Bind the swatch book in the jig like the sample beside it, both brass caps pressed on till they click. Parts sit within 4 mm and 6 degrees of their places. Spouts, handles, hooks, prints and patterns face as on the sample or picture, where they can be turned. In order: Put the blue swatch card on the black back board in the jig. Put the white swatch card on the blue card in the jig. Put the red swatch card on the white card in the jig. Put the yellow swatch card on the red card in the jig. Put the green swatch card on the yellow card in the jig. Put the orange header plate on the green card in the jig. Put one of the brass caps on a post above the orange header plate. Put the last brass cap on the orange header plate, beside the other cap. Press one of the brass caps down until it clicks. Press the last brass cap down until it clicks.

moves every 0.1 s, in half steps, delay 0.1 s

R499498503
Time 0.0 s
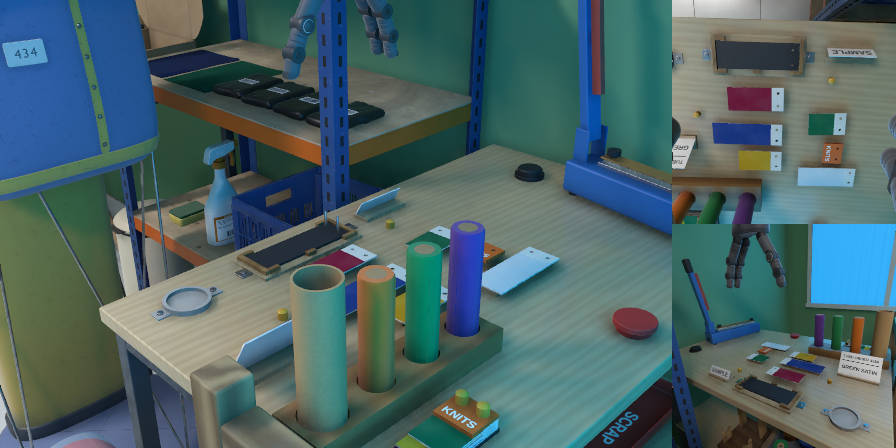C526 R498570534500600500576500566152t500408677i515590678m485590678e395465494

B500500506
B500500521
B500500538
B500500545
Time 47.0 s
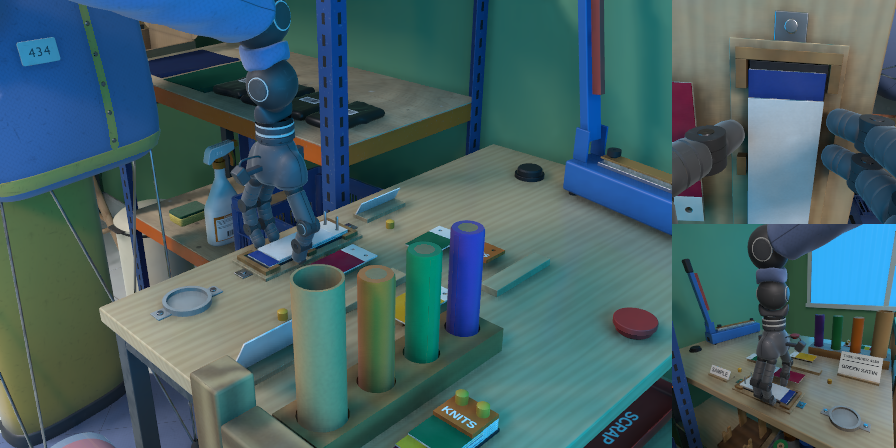C526 R473644527500600501432499573061t500458677i515542678m485542678e404514454

R522452491
R541456484
R563470473498500501500
R573488467e526496522
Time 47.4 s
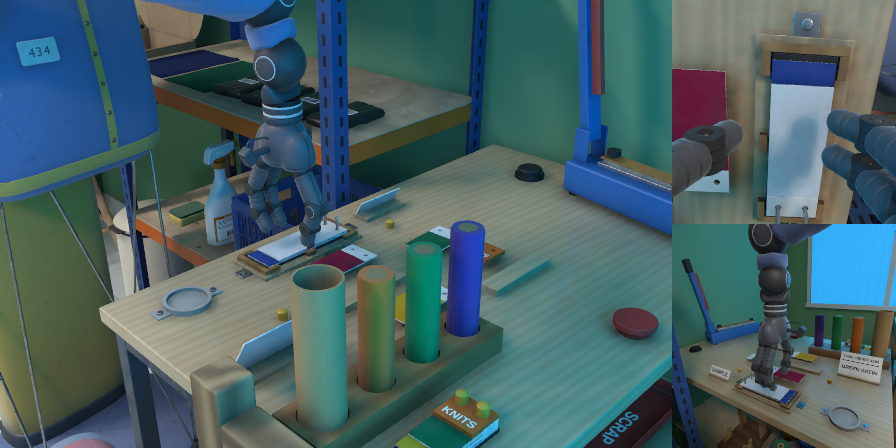C526 R478635524500600501432499573062t500457677i515542678m485542678e403509455

R574500465498500501500e528502523
R562506471
R540516482
R522518491
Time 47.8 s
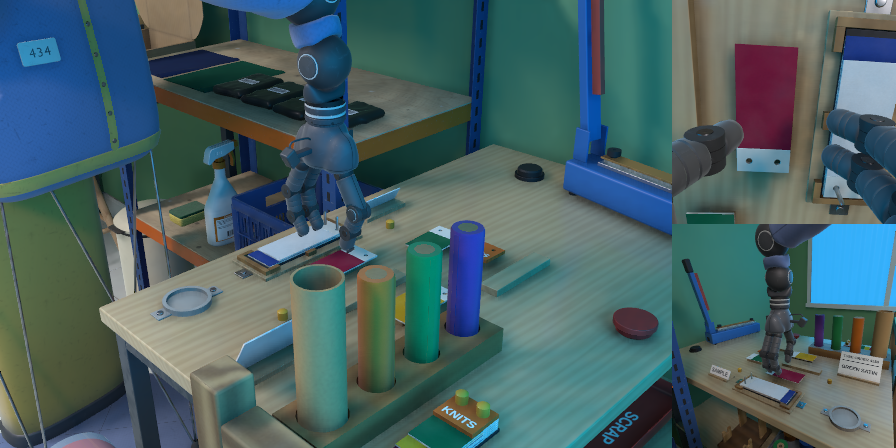C526 R493635517499600501431499573062t500457677i515542678m485542678e409509460

R509514496
R503506501
hold
hold
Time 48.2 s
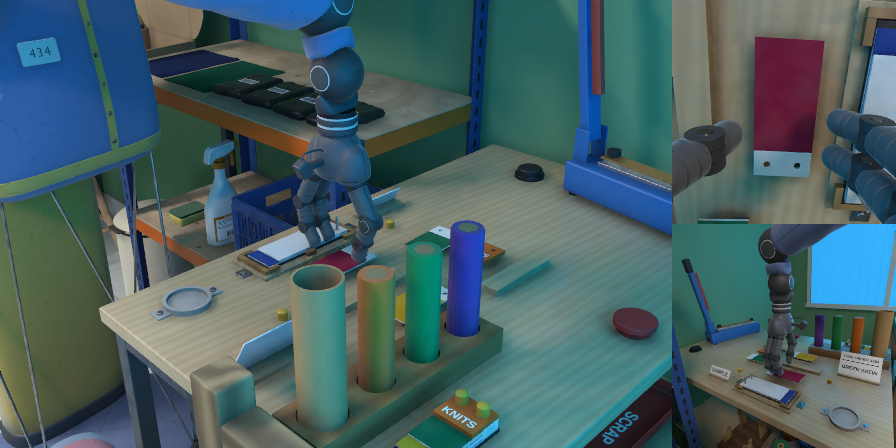C526 R496638515499600501432499573062t500457677i515542678m485542678e411512460

R499498503
hold
R499504503498498501500
R499514503
R500522504
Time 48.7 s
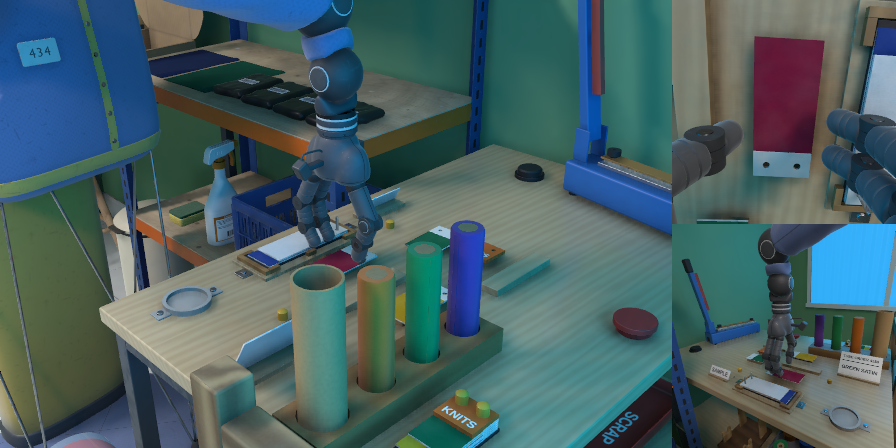C526 R496639515500600500431500572062t500457677i515542678m485542678e411512460

R499526503
R499524503
R499518503499500498500
R501508502
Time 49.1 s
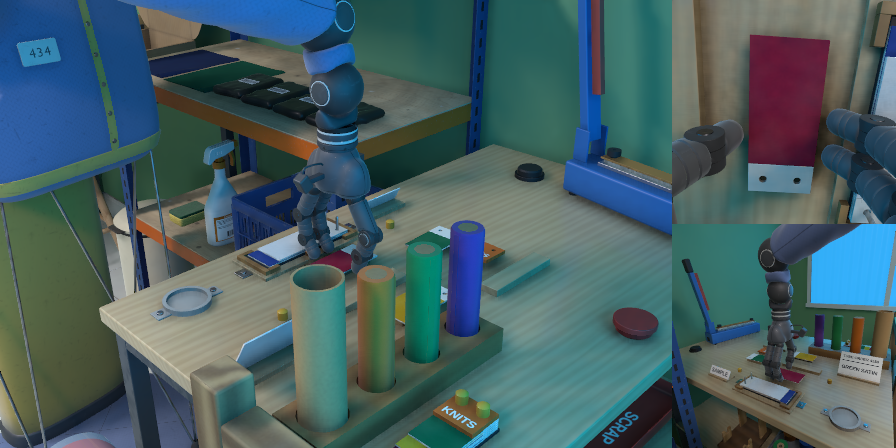C526 R496644515499600500431500572062t500457677i515542678m485542678e412516460

hold
hold
R500498504
hold
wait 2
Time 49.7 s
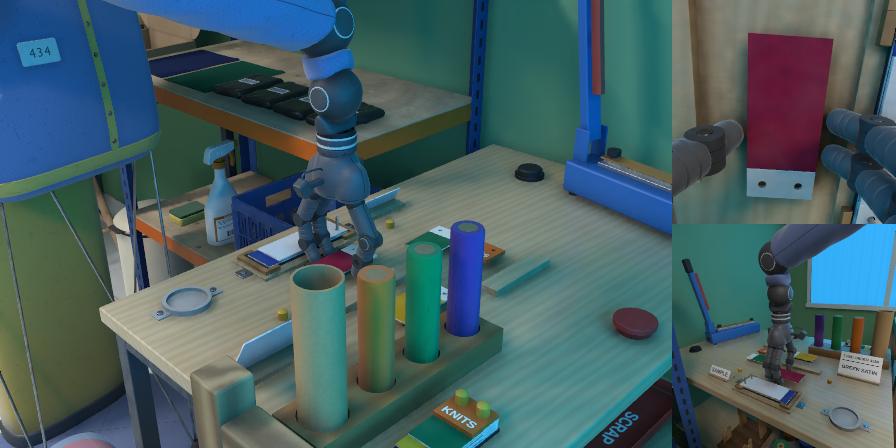C526 R496646515500600500431500572062t500457677i515542678m485542678e413517460

hold
R501498504
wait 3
Rt500505500i500495500m500495500
hold
Rt500505500i500495500m500495500
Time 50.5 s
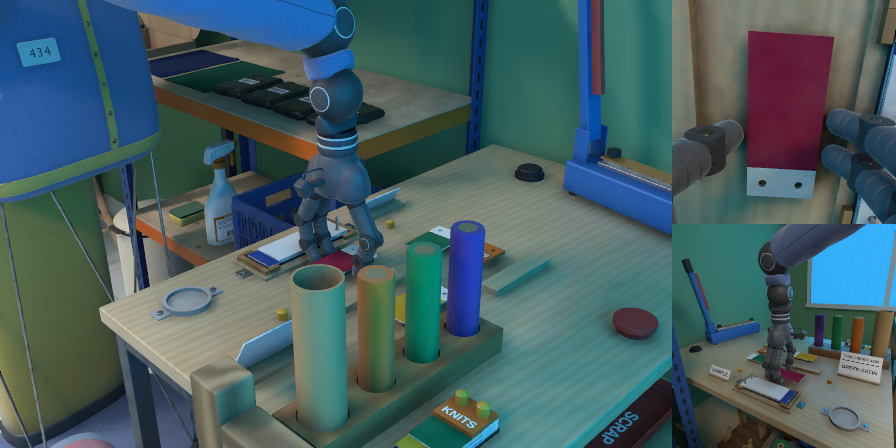C526 R496646516500600500431500572061t500458677i515541678m485541678e413517460

Rt500505500i500495500m500495500
Rt500501500i500499500m500499500
Rt500504499i500497499m500497499
Rt500509498i500494499m500494499
Rt500512497i500492498m500491498
R499490503
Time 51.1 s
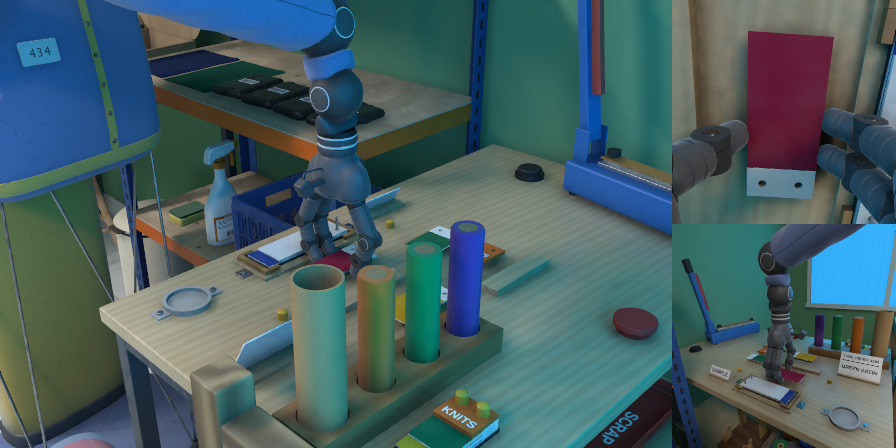C526 R496646516500600500431500572052t500462677i515537678m485537678e413517460

R500474504i500491498m500490498
R495458510e493474505
R489448521e492466507
R482450537t500511498
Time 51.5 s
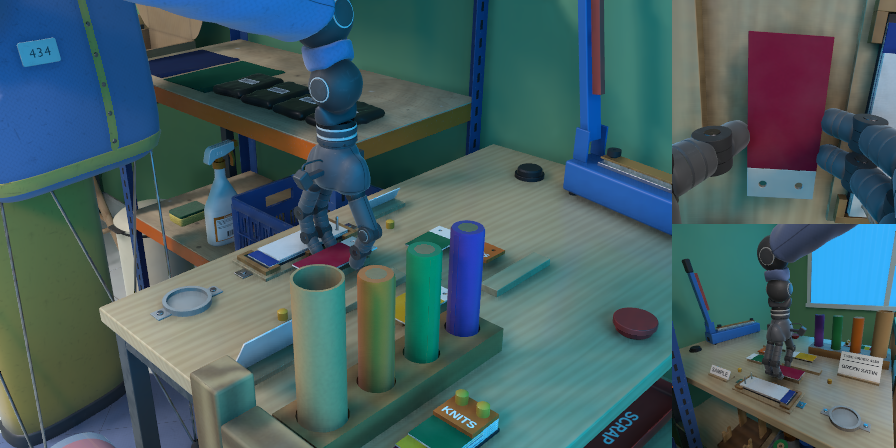C526 R496641516500600500431500572051t500463676i515537678m485536678e412513460

R473464558
R466482571
R463494575501500502500
R468502566e516504513
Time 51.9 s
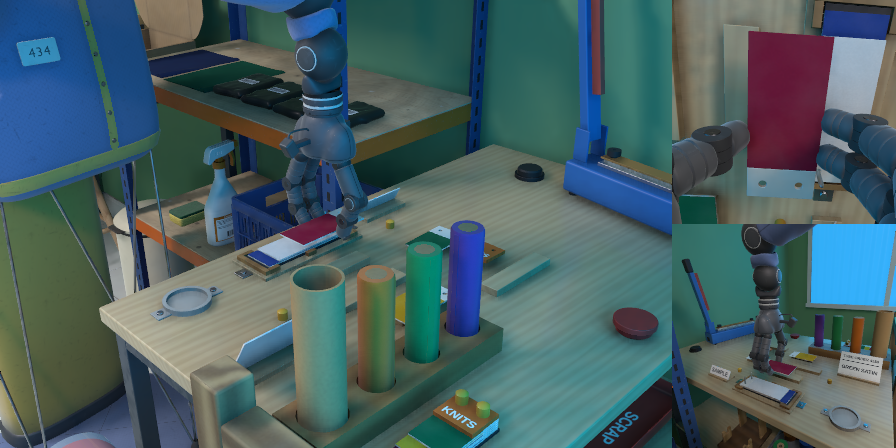C526 R490634527500600499431501572051t500463676i515536678m485536678e412508463

R477510550e515506511
R486512531
R493510516
R498506505
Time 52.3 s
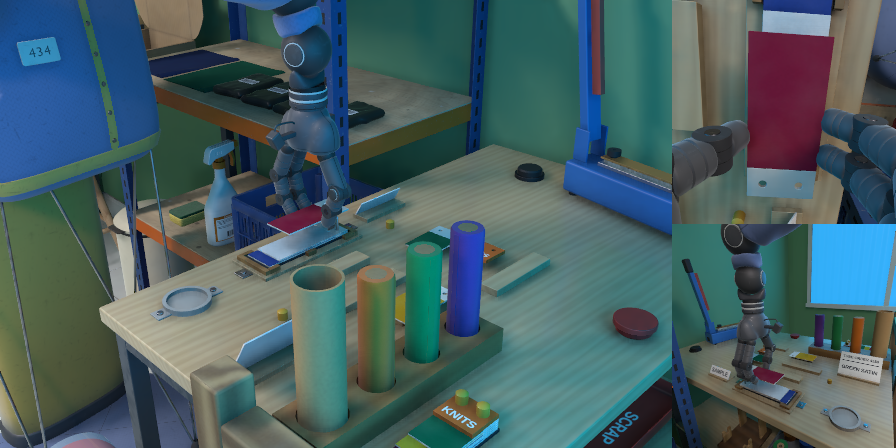C526 R485636538500600499431500572051t500463676i515536678m485536678e415509465

R499502503
hold
hold
R499498503500502500500
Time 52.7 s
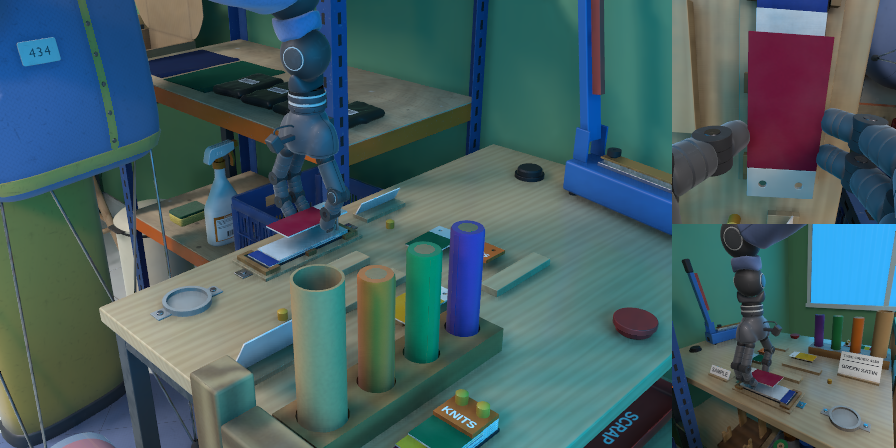C526 R484637538500600500431500572051t500463676i515536678m485536678e415510465

R499502503
R501506502502502499500
R501508502
R501508502
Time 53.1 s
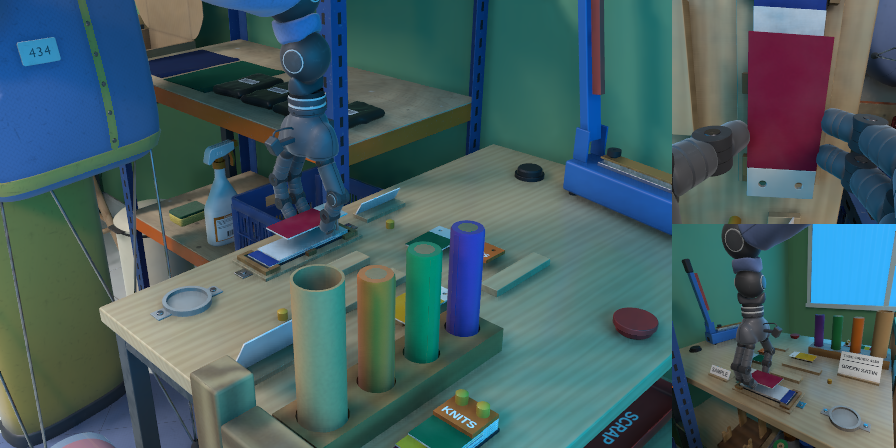C526 R485638538500600501432499573051t500463676i515536678m485536678e415511465

R500508504
R500508504
R499508503
R499508503
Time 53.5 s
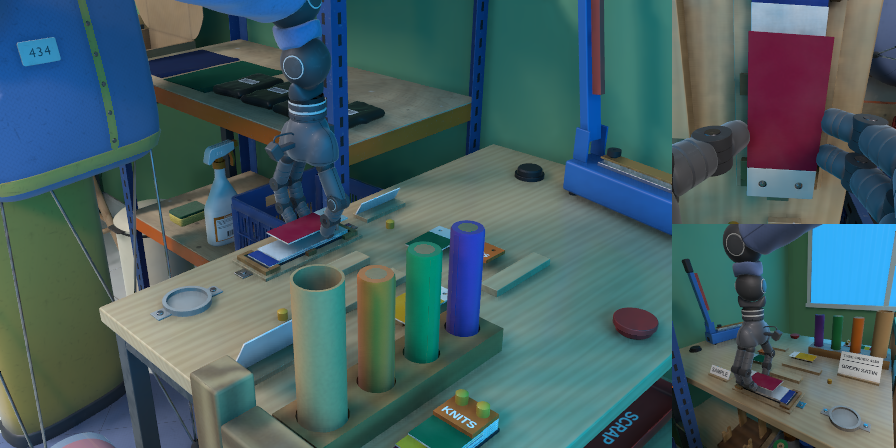C526 R485640538500600501432499573051t500463676i515536678m485536678e415512464

R499508503499500498500
R499508503
R501508502
R501508502
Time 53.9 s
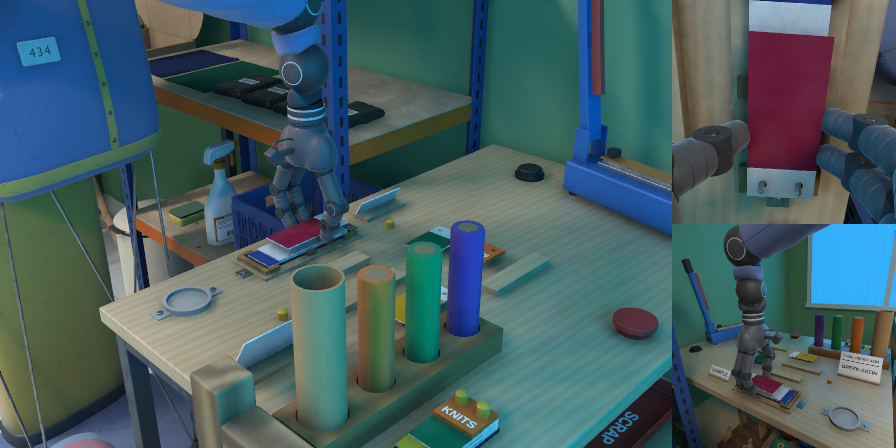C526 R484642538501600501432500573051t500463676i515536678m485536678e416514464

R501508502
R499508503
hold
hold
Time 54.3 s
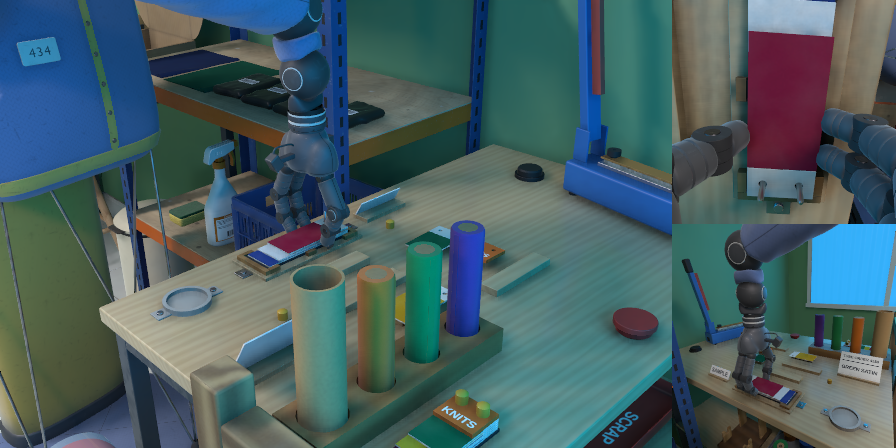C526 R485644538501600501432500573051t500463676i515536678m485536678e416516464

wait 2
Rt500506499i500495499m500495499
Rt500501500i500499500m500499500
Rt500499500i500501500m500501500
Rt500498500i500503500m500503500
Rt500497500i500504500m500504500
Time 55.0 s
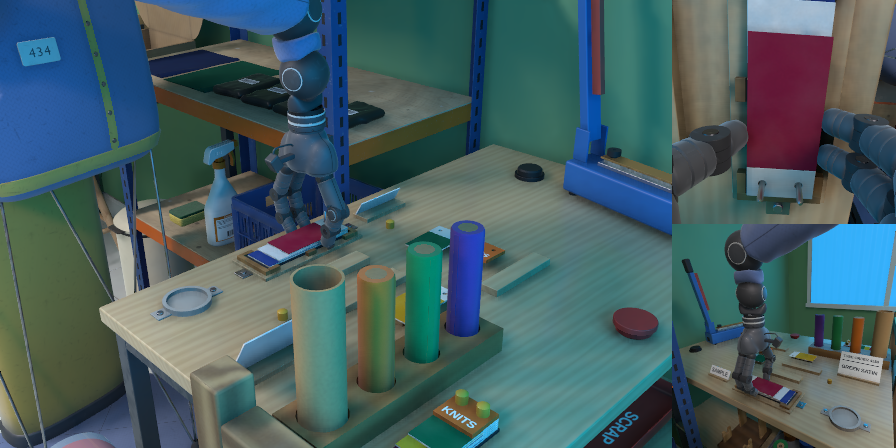C526 R484644538501600501432500573054t500461677i515537678m485537678e416516464

Rt500497500i500504500m500504500
Rt500497500i500502500
Ri500501500
R501490502
R502472499i500501500
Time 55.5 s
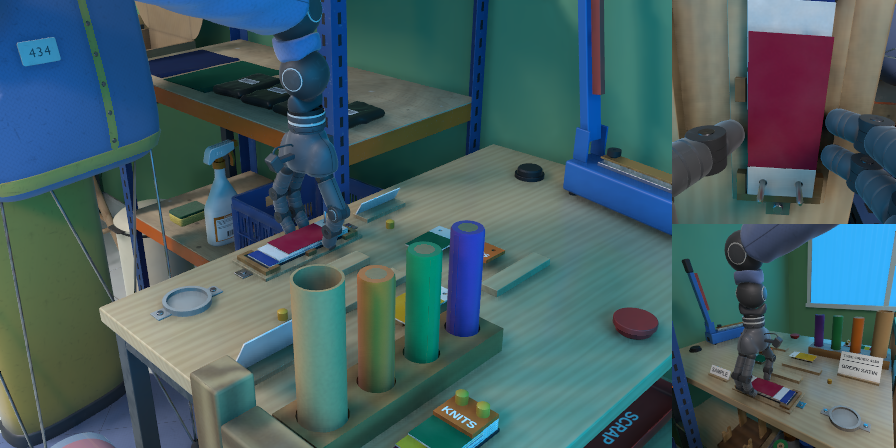C526 R484644538501600501432500573061t500458677i515541678m485541678e416516464

R510458492
R523452476e488470503
R538458459
R554474440
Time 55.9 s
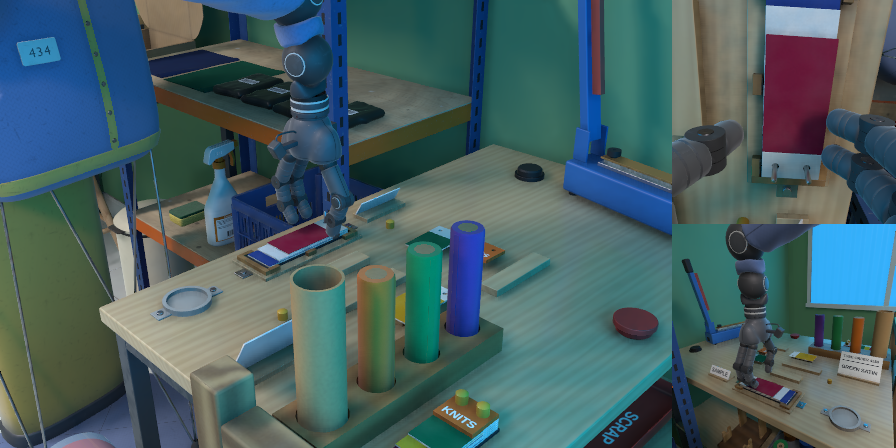C526 R487637535501600501432500573062t500457677i515542678m485541678e414511464

R562490428499500503500
R567496424e509504507
R568498426e513504510
R568496426e515506511
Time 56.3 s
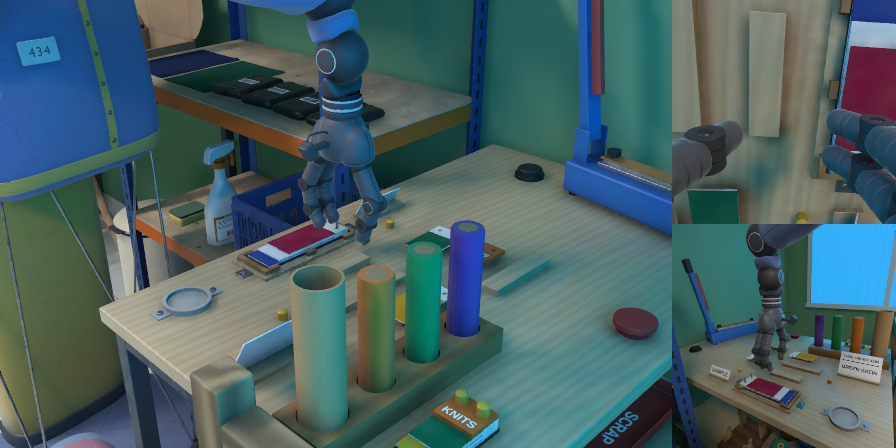C526 R500634520499600501432499573062t500457677i515542678m485541678e414510464

R568496426
R567498424497498499500
R566500427
R565500430
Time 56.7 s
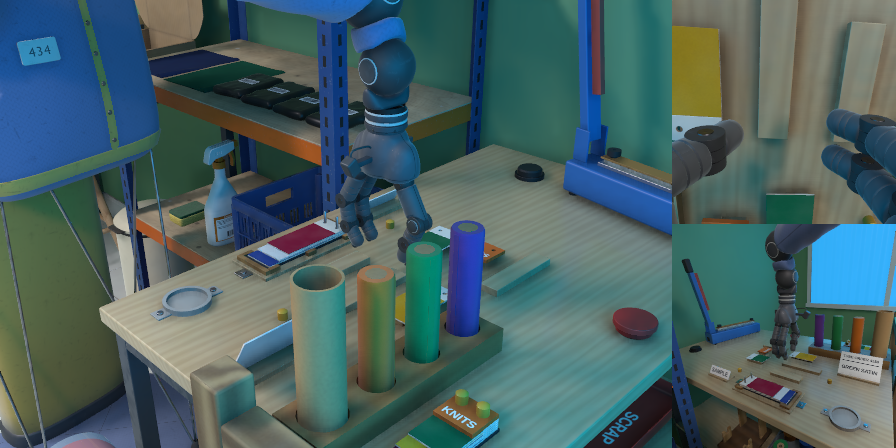C526 R514634504499600501431498573062t500457677i515542678m485541678e418511467

R554506440
R537516458e524520518
R521520477
R510514494
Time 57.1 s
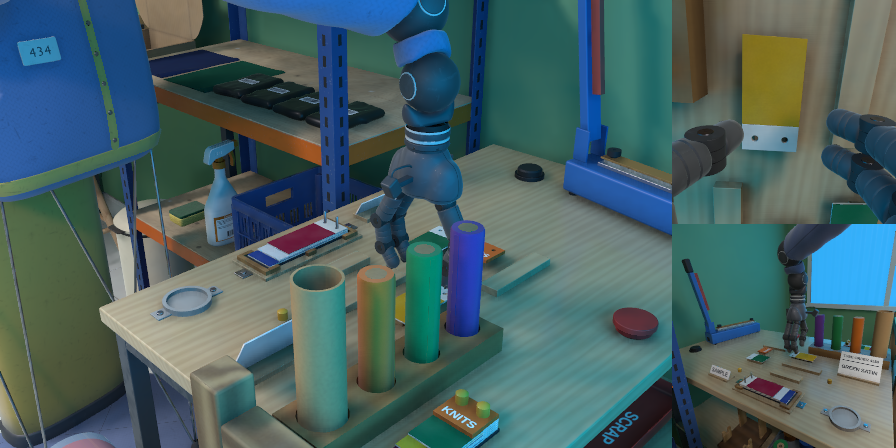C526 R526636490499600501431498573062t500457677i515542678m485541678e423515471

R503508501
hold
hold
hold
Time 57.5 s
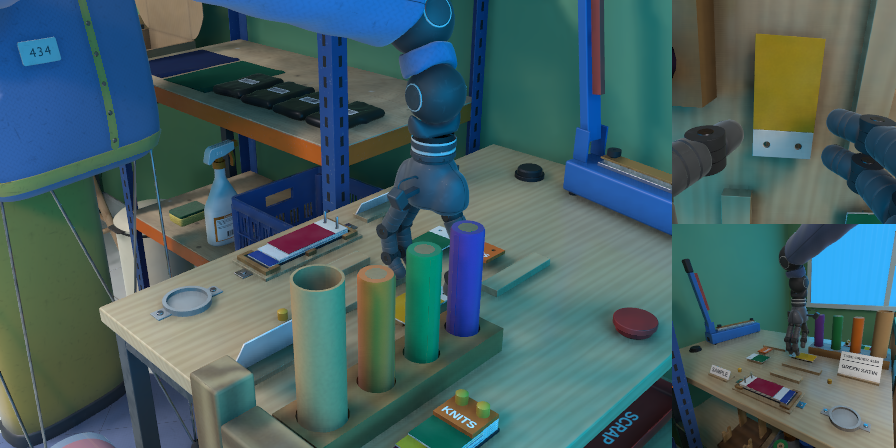C526 R527639489499600500431499573062t500457677i515542678m485541678e424516472

R499510503
R497522503499502498500
R497526503
R499524503
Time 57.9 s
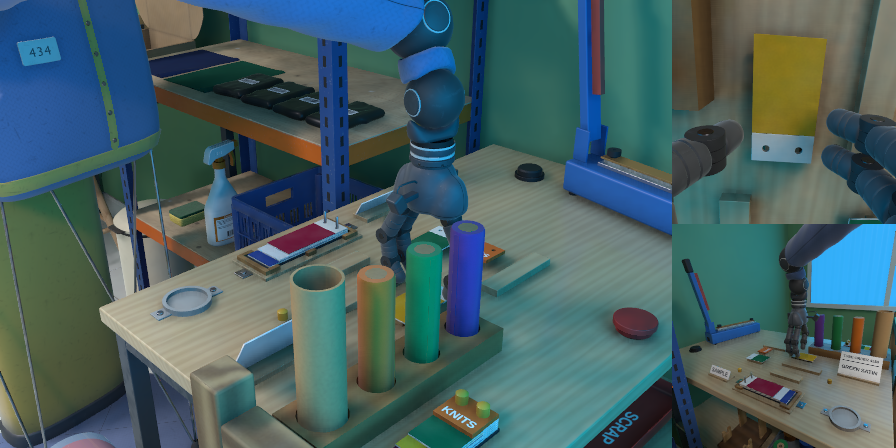C526 R527641489500600500432500573062t500457677i515542678m485541678e424518471

R501518504
R501512504
hold
hold
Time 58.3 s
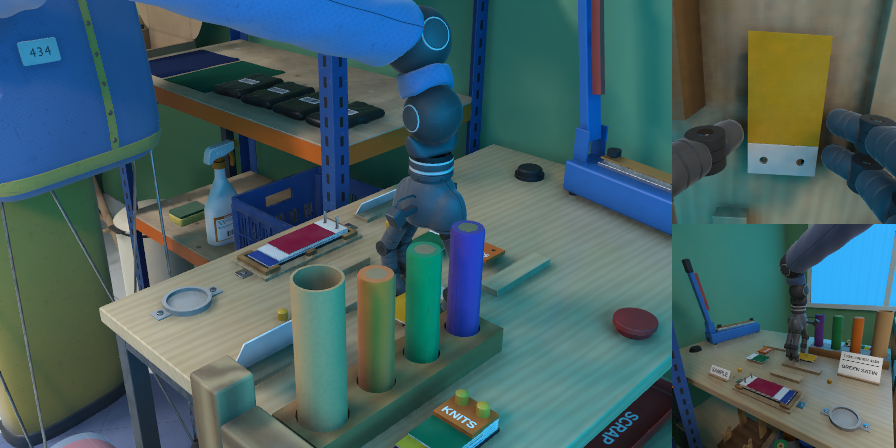C526 R527646489500600500432500573062t500457677i515542678m485541678e425521470

hold
Rt500505500i500495500m500495500
R499498503
Rt500505500m500495500
